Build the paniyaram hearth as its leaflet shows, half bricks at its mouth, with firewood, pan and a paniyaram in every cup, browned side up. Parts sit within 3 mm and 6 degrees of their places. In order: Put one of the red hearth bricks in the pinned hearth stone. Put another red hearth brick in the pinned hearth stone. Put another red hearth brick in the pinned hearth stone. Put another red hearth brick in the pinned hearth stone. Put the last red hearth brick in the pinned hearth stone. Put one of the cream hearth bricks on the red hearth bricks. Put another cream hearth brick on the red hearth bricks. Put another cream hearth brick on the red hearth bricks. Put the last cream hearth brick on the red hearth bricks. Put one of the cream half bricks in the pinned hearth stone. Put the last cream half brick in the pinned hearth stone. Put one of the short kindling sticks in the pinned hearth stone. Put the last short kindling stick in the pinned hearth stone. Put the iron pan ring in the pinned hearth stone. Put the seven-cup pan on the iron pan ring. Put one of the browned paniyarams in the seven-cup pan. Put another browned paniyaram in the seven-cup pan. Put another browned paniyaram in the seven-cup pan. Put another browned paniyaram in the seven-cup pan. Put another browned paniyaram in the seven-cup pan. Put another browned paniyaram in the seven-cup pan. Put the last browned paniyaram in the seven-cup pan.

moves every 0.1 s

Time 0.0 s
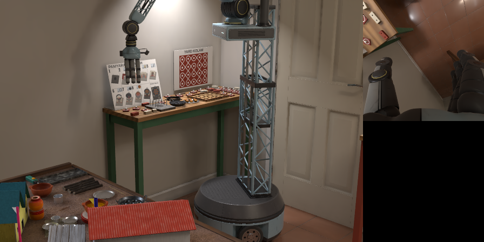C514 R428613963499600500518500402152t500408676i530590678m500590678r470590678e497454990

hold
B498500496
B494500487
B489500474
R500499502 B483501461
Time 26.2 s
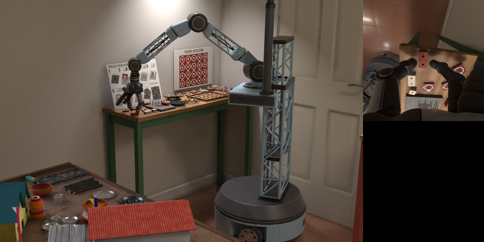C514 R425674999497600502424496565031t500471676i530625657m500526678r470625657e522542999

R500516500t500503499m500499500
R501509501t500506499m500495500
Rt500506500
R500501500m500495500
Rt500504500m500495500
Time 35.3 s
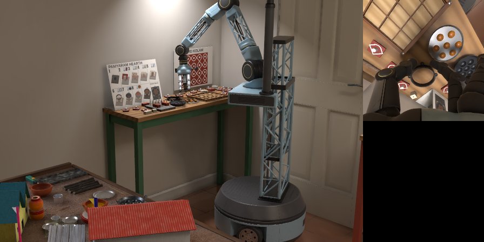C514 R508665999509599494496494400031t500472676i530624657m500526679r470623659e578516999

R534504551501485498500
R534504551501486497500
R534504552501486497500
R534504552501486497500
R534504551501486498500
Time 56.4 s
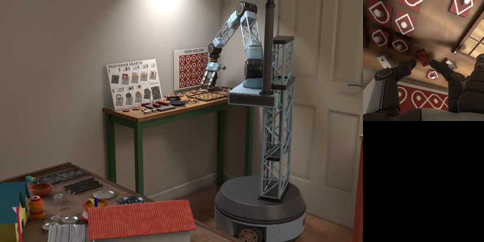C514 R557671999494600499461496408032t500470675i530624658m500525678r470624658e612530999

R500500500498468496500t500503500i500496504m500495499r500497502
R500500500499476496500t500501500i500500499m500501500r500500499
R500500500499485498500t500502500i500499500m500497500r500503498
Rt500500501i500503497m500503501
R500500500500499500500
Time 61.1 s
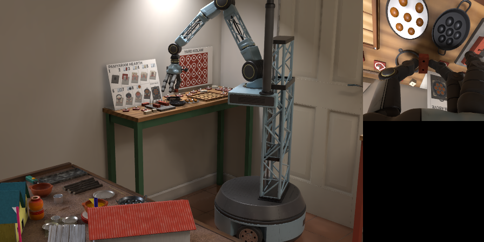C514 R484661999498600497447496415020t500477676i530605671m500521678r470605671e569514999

R460495448500508501500
R460495448500508501500
R460495448499508500500
R460495448499508500500
R460495449500508501500
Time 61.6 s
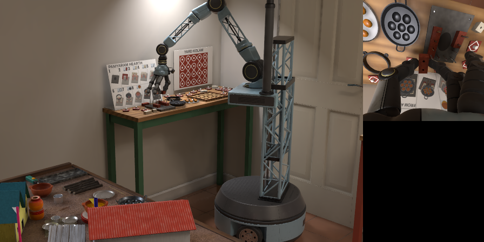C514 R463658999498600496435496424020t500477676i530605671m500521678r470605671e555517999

R462497450500507501500
R466499456500506501500
R478508471500504500500
R489514485500502501500
R497511496
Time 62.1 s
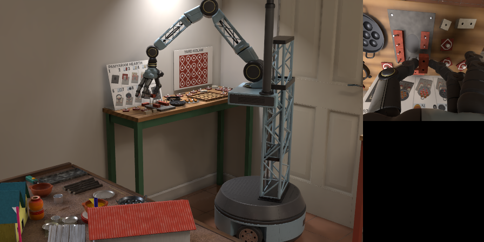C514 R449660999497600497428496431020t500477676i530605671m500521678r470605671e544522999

hold
R501500500
R500500500
hold
hold
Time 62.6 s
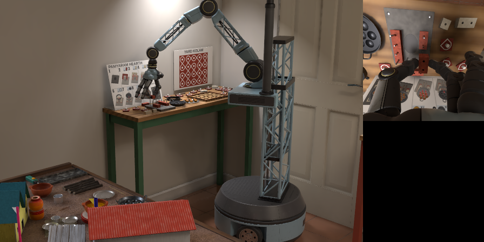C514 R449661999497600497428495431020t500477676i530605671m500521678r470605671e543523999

hold
hold
R500501501500501501500
R500502501
R500503500500500501500
R500503500
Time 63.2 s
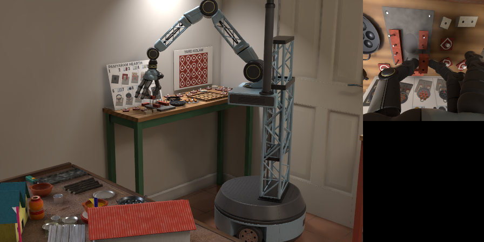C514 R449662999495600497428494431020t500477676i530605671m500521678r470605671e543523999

R501503500
R500502500
hold
R500500500
hold
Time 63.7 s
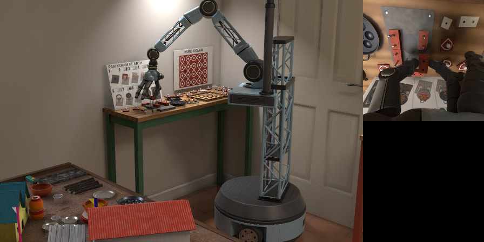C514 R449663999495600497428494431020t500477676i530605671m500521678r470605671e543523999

hold
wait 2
R500504500
R501508501499499501500
R501510501
R501510500
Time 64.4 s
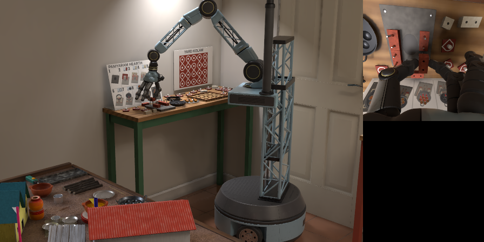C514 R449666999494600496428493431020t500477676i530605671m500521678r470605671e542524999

R500514499
R500518500
R500518500
R500514500
R500507499
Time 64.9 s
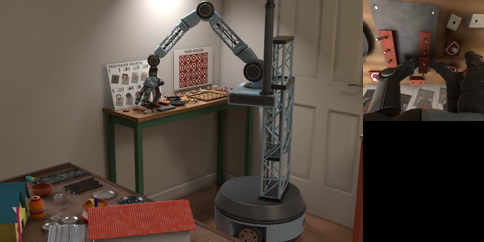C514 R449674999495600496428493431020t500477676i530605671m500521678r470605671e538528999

R501502500
hold
hold
Rt500502499m500497499
Rt500499500m500499500
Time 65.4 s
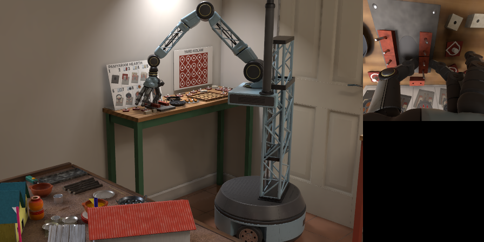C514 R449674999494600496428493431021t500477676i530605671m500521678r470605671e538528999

Rm500501500
hold
Rt500498500m500501499
Rt500497500
Rt500493501m500505500
Rm500504500
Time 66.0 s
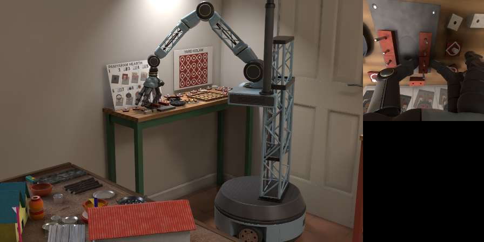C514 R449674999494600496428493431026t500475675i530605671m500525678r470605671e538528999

Rt500492501
hold
Rt500493501
hold
R500493500
R500480500
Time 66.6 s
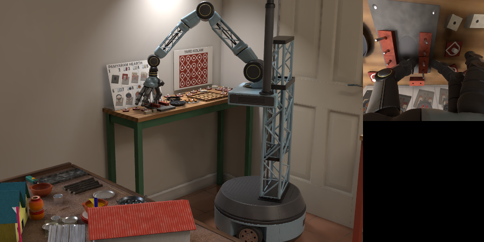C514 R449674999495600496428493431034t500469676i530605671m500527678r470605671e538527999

R499473504500498500500t500496500i500509494m500504500r500509494
R497476512500495499500t500495500i500514490m500507500r500514490
R488491524500494499500t500493499i500515489m500510500r500514490
R477507536499495499500t500493500i500512491m500510500r500511491
R473516538499497499500r500507494
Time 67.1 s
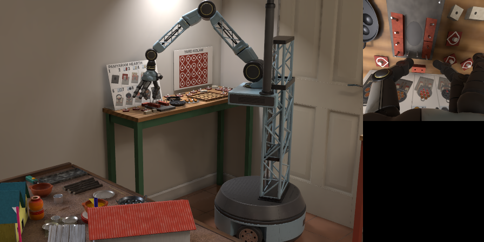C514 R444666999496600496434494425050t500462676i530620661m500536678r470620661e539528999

R477515532500498499500t500497500i500504497m500503500r500505496
R486508519500498500500m500501500
Ri500501499
hold
hold
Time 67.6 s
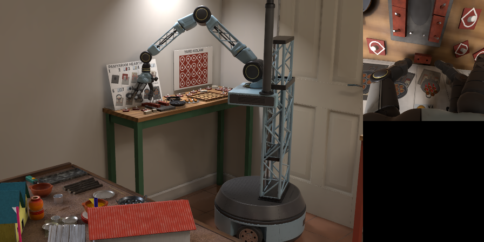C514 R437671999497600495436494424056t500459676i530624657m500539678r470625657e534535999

hold
hold
R500508500499500501500
R501515499498500502500
R501519500
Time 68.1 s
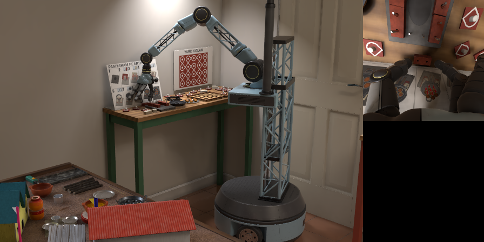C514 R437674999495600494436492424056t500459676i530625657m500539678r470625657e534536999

R501516500t500502500m500498500
R500510500t500505500m500495500
hold
R500500500500500501500t500505500m500495500
Rt500501500m500495500
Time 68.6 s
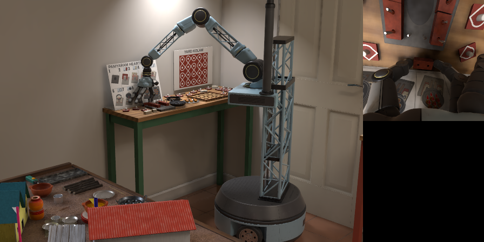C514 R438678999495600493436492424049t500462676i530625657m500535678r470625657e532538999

Rt500502499i500499501m500497499
Rt500504499i500494505m500494498r500496503
Ri500493506r500494506
Rt500505499i500493506m500494499r500493506
Ri500492506r500492506
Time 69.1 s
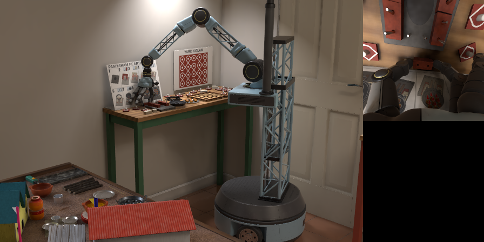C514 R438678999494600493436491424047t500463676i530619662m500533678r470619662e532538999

Ri500492506r500492506
hold
R500498500i500494504r500494504
R500486500
R500472499
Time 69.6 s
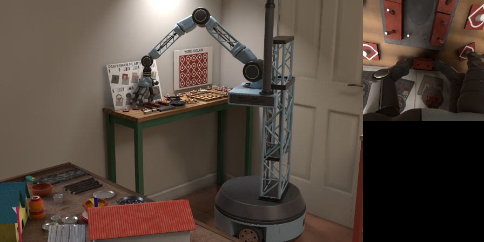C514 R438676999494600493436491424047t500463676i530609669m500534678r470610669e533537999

R502460499i500497501r500497502
R506457496
R519464485
R532476473i500499501r500498501
R543491464500499499500
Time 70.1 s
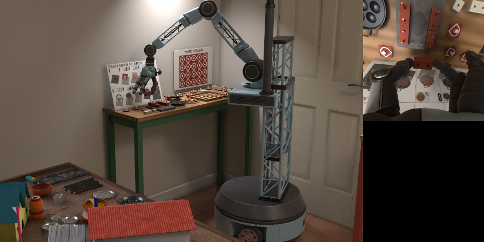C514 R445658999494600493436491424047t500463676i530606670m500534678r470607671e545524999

R547502461
R548507460
R547509461
R539517468500499500500
R528526477
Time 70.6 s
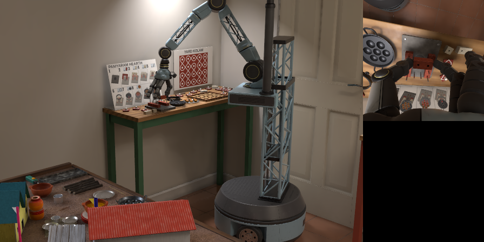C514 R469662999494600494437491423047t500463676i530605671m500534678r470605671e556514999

R514527488
R505523496
R501518500
R500514500
R500508500
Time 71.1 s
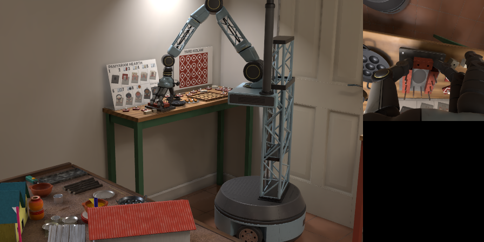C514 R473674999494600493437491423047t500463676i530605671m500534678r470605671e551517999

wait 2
Rt500502500m500497500
Rt500499500m500499500
Rm500501500
Rt500499500
Rt500499500m500501500
Rt500498500m500501500
Rt500496500m500504500
Rt500495500m500503500
Rt500495500
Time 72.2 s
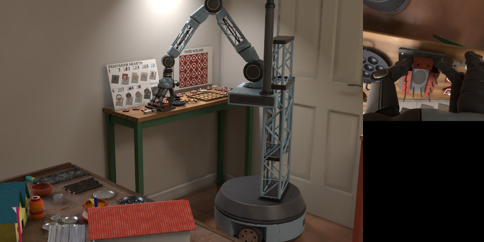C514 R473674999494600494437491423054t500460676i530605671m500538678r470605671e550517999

hold
Rt500497500
hold
R501493500t500503500i500519486m500496500r500519486
R502482498500499500500t500507501m500493500
R503479496500490500500t500511501m500489500
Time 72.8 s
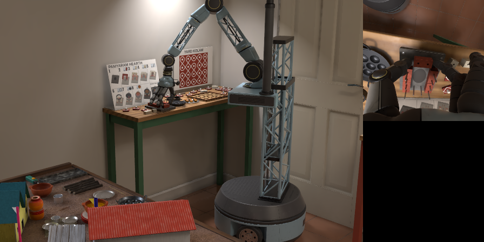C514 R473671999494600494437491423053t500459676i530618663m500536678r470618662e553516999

R505486494500476499500t500512500m500494500
R505495494500464499500t500505500m500494500
R506498493501457499500t500505500i500501499r500501499e499506521
R505499495501455499500t500503499i500500501m500495499r500500501
R501499499501455500500t500505499i500494505m500493498r500494505
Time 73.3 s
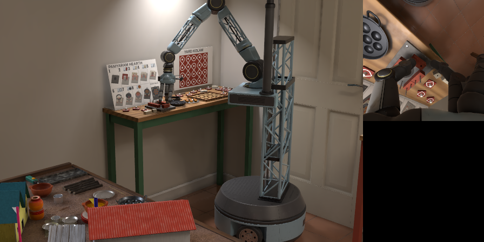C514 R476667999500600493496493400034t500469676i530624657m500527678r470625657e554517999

R496500504501456500500t500501500i500501500m500499500r500501500
R492499507501456500500t500501500
R490499509501461500500i500505496m500503501r500505496
R493500508500470500500i500504496r500504496
R496500505500482501500i500502498r500502498
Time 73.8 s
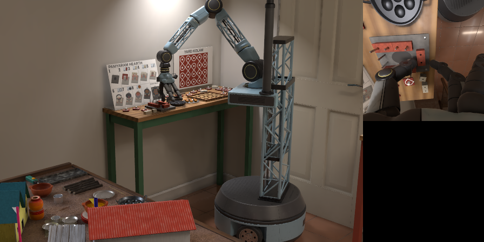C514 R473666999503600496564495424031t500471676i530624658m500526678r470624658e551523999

R498500503500493501500
hold
hold
hold
hold
R500508500500499500500
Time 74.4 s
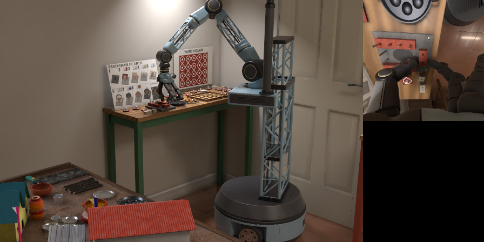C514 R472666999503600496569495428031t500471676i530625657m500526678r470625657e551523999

R499516500
R499519500
R500516499
R501509500
hold
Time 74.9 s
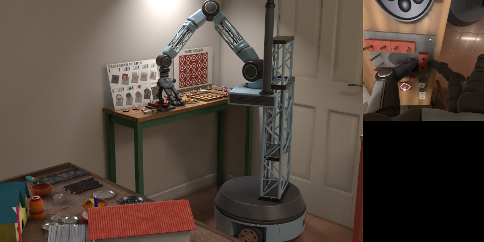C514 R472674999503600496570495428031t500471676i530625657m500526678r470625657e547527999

hold
Rt500501500m500498500
Rt500505500m500495500
hold
R500500500m500495500
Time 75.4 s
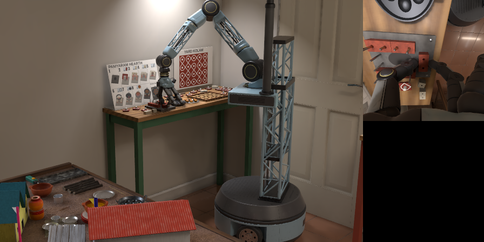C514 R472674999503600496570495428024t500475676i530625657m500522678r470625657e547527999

Rt500505500m500495500
Rm500499500
Rt500502500i500499501m500496499r500499501
Rt500503499i500494505m500494498r500494505
Ri500493506m500493497r500493506
Rt500504498i500493506m500492497r500493506
Ri500492506r500492506
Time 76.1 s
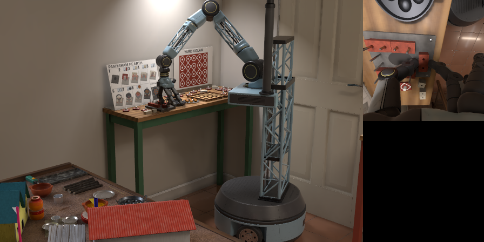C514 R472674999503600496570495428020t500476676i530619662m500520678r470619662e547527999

Ri500492506m500493498r500492506
Rt500504499r500493505
Ri500494504r500494504
R500498500
R499488500
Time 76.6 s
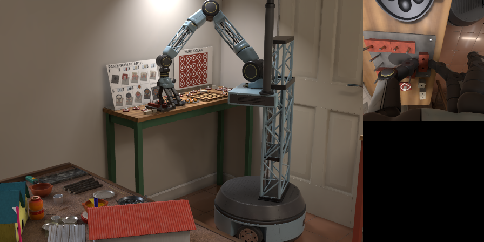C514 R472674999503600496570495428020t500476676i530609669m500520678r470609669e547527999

R497477504i500497502r500497502
R486474517
R473478530
R464486539
R464493540
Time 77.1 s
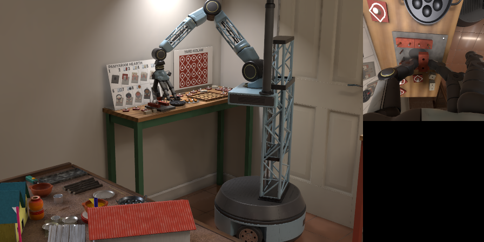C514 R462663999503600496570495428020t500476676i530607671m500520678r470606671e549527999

R472500531500501500500
R481504520501501500500
R491503509
hold
hold
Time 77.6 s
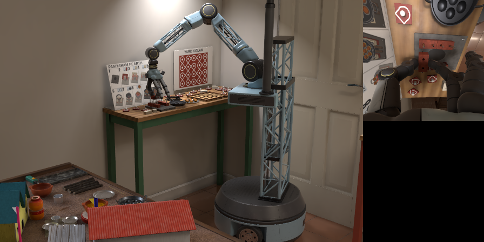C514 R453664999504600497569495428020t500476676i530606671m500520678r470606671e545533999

hold
R500500500
hold
hold
R500500500500501501500
R501501501501502502500
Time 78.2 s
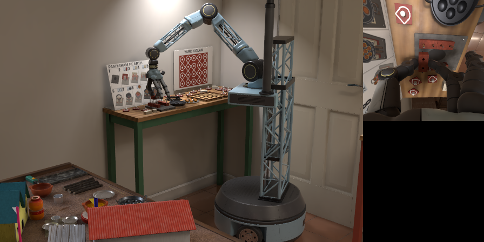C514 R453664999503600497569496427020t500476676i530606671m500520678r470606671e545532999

R501501501
R500502500
R500503499
R500504500
hold
